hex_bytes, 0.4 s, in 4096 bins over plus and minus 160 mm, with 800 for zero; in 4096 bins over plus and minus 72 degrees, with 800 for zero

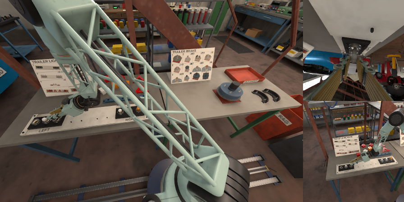R -662 584 358, -91 38 -13, 14 -1 -99, 24. Base. Camera 675, 0 77 63, 100 0 0

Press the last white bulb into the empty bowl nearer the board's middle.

8227E98207F98027EEEA1800800800
